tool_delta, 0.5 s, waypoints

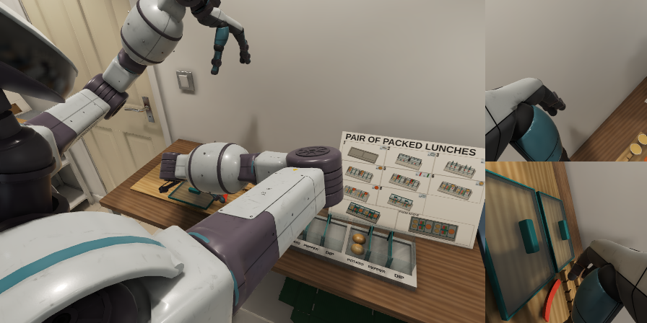R -114 660 782, 62 79 -3, 5 0 100, 58, tips 21 5 153, 21 112 155, 9 55 92. L -50 228 889, 0 100 0, -66 0 -75, 119, tips 22 14 152, 30 -130 154, 6 -130 154. Base. Camera 716, -3 57 82, 100 6 0

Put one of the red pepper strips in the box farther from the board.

R514504519504508499499t500500500i500500500m500500500 L500500500 B500500500
